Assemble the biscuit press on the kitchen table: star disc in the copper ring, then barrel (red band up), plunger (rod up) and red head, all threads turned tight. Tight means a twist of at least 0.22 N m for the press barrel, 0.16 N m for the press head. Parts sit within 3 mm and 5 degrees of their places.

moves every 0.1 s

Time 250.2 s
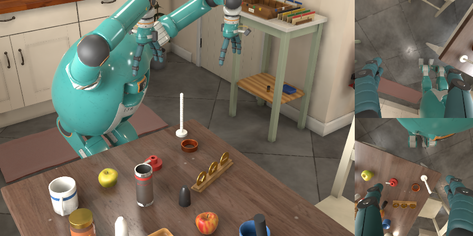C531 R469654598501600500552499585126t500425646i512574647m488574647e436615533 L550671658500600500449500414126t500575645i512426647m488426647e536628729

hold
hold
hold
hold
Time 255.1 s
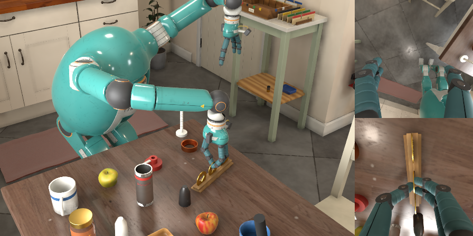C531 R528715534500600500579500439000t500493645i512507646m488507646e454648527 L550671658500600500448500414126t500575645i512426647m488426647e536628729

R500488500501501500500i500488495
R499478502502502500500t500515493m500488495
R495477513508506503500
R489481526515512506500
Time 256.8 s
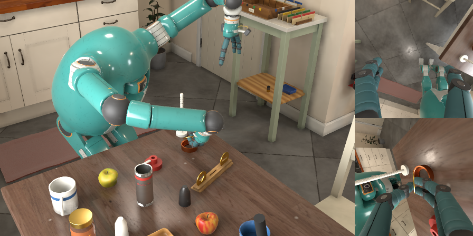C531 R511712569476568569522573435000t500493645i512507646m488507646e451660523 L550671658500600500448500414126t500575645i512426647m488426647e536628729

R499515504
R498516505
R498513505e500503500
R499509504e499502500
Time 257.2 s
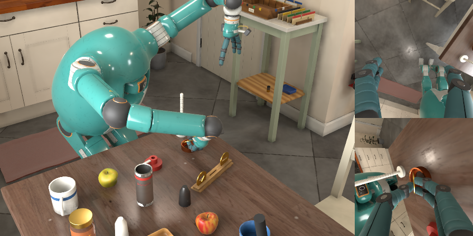C531 R510718571476568569522573435000t500493645i512507646m488507646e451662523 L550671658500600500448500414126t500575645i512426647m488426647e536628729

R499506503e500502500
R499504502
Rt500511495i500490496m500491496
R500500501t500504499i500497499m500497499
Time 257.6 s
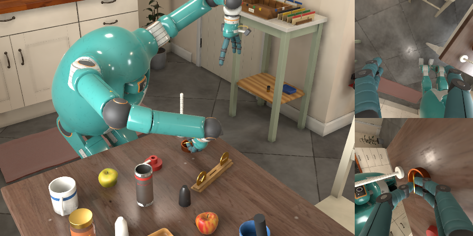C531 R510720572477568569522573435000t500493645i512507647m488507646e451663523 L550671658500600500448500414126t500575645i512426647m488426647e536628729

R500499501t500499500i500501500m500501500
Rt500498500i500502500m500502500
R500499500t500497500i500503500m500503500
R500499500t500496500i500504500m500504500
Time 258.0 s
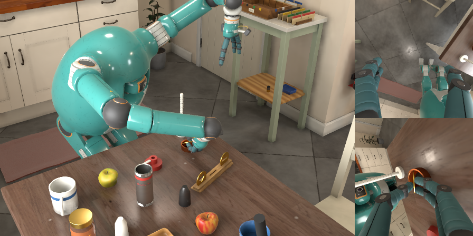C531 R510720572476568569522573435002t500491645i512509647m488509647e451663523 L550671658500600500448500414126t500575645i512426647m488426647e536628729

hold
hold
hold
hold
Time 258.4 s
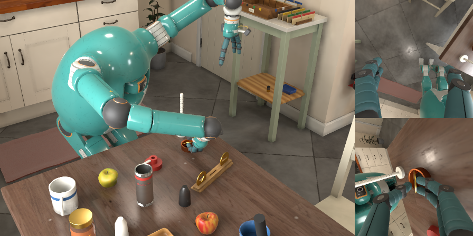C531 R510719572476568569522573435008t500488646i512513647m488512647e451663523 L550671658500600500448500414126t500575645i512426647m488426647e536628729

R502493493t500500499
R504485485
R503480481
R498477479
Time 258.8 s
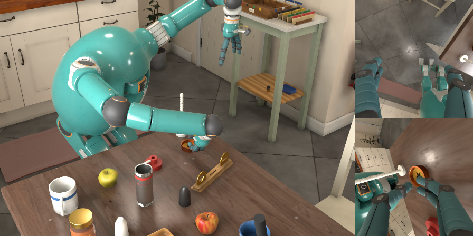C531 R511714566477568569522573435008t500488645i512513647m488513647e451661523 L550671658500600500448500414126t500575645i512426647m488426647e536628729

R489474471t500499501e487485495
R480472461500498498500t500495501i500504500m500504500
R475473457499489488500t500486501i500512500m500513500
R474477458498478477500t500479500i500520500m500520500
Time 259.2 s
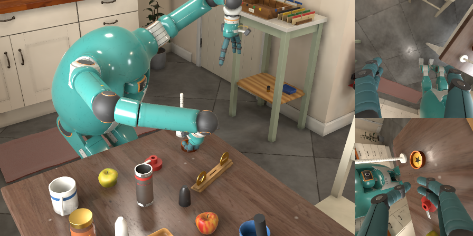C531 R504702551478571567532570437017t500482646i512516647m488516647e443655520 L550671658500600500448500414126t500575645i512426647m488426647e536628729

R475480463496469470500t500476500i500525500m500525500
R477484467495463468500m500518500e471486494
R479486470495460469500t500490500
R480487472494458471500
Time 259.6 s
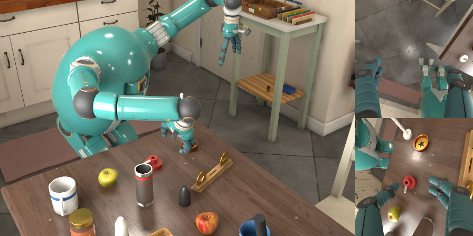C531 R495696536482582554580544460061t500460646i512539647m488538647e430650517 L550671658500600500448500414126t500575645i512426647m488426647e536628729

R481489473493456473500
R481490473492455475500
R481490473491454478500
R480490473491453481500e474492500
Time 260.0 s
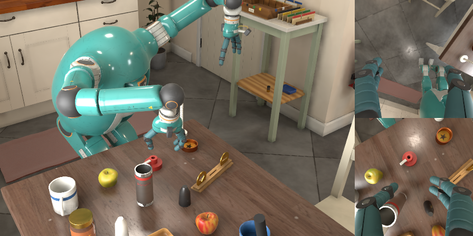C531 R486690522490595531596501528066t500458646i512541647m488541647e418648515 L550671658500600500448500414126t500575645i512426647m488426647e536628729

R479491472490452484500
R478492470489452486500
R477495470489455490500
R478497471490460493500
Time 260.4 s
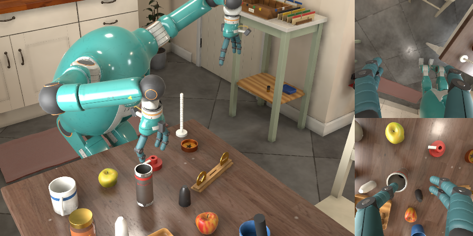C531 R476687508497600509554494584066t500458646i512541647m488541647e406645515 L550671658500600500448500414126t500575645i512426647m488426647e536628729

R484501478493471496500
R490504486495482498500
R495504494497491499500
hold
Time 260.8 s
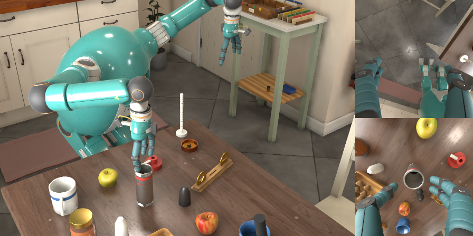C531 R472688501500600500526500597066t500458646i512541647m488541647e400645516 L550671658500600500448500414126t500575645i512426647m488426647e536628729

R500500500
hold
R500503500
R501514500
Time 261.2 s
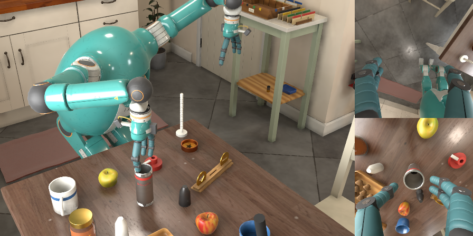C531 R472689501500600500525500597066t500458646i512541647m488541647e399645516 L550671658500600500448500414126t500575645i512426647m488426647e536628729

R501525499t500503500i500496500m500497500
R501525499t500507499i500495499m500495499
R500518500t500503500i500497500m500497500
R500510500t500508499i500494499m500494499
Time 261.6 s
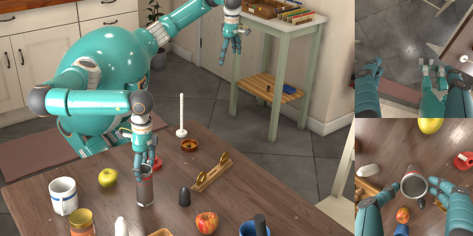C531 R472699501500600500525500597058t500463645i512537647m488537646e399647516 L550671658500600500448500414126t500575645i512426647m488426647e536628729

Rt500499500i500500501m500501500
Ri500501500m500501500
Rt500504500i500496500m500496500
Rt500505500m500495500
Ri500495500
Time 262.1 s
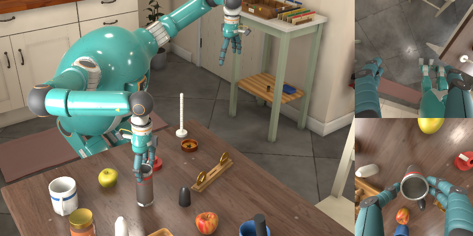C531 R472699501500600500525500597050t500466645i512533647m488533646e399647516 L550671658500600500448500414126t500575645i512426647m488426647e536628729

Rt500499500i500499500m500495500
Rt500506499i500496499
Rt500518496i500487498m500489498
Rt500529491i500480495m500481495
Rt500529490i500478494m500478494
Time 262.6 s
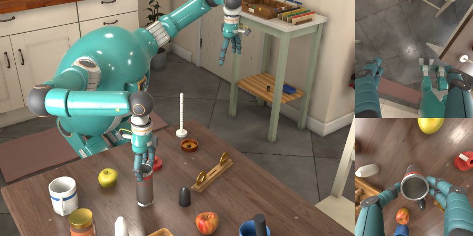C531 R472699501500600500525500597046t500469645i512532646m488532647e399647516 L550671658500600500448500414126t500575645i512426647m488426647e536628729

Rt500530489i500476493m500476493
hold
hold
R501489503500497500500
R504480508501493500500
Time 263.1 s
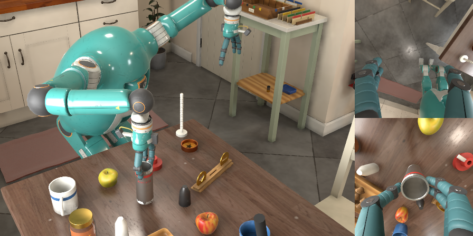C531 R472696502500600500522500598045t500469645i512532646m488532646e399647516 L550671658500600500448500414126t500575645i512426647m488426647e536628729

R511478523501483500500e509494500
R517480538500473500500e515495499
R522483548500464500500e520495499
R524488551501457500500
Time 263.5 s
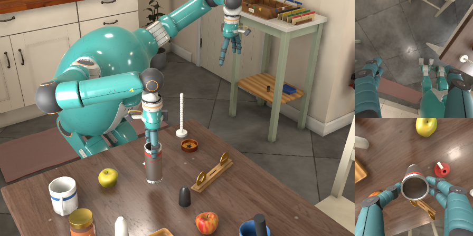C531 R480688519500600500476500597045t500469645i512532646m488532646e405645516 L550671658500600500448500414126t500575645i512426647m488426647e536628729

R524491552501453500500
R524493552501451500500
R524494552501450500500
R524495552501450500500e541501504
